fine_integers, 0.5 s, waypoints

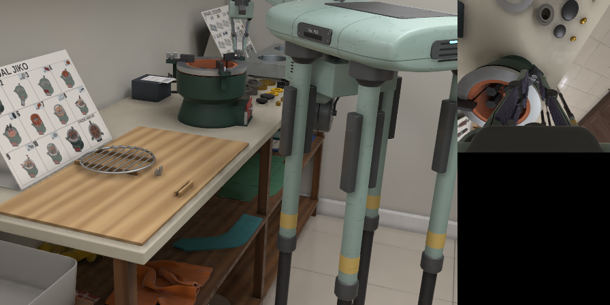R 777 -75 242, 0 0 -100, -44 -90 0, 20. Base. Camera -1031 949 606, 82 -45 -35, -47 -88 3
77678,-7474,24158,-30572,7099,34,1996,0,0,0

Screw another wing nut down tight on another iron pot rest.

77700,-7445,24164,-29646,-10306,43,2000,1,-7,0
